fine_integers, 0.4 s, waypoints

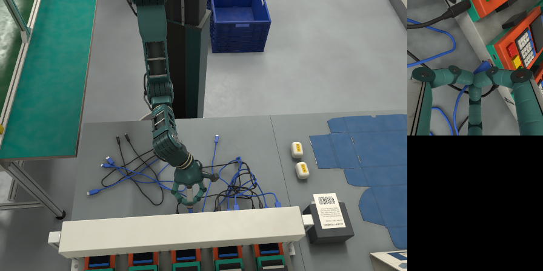R 496 298 51, 57 27 -78, 72 -62 31, 1, tips 0 -10 137, 5 3 135, -9 5 137. Base. Camera 838 427 1086, -50 -15 -85, -35 94 4
49552,29755,5080,26008,13659,10377,55,0,-999,13695,465,268,13471,-898,519,13694,0,0,0

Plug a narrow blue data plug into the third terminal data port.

49697,30032,5348,26269,13154,9962,0,0,-298,13195,-36,-32,13071,-48,19,13044,-6,0,1
